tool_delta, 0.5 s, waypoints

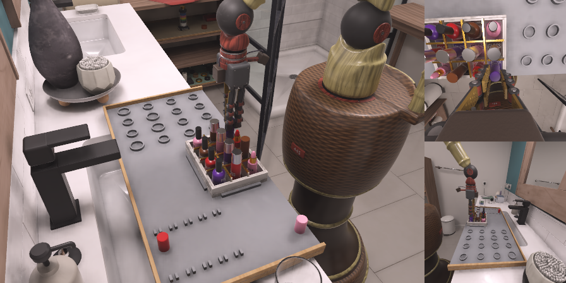R 49 539 768, 0 100 0, -38 0 92, 22. Base. Camera 648, 0 63 78, 100 0 0

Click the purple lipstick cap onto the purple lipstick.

R495500515500499500490 B500500500
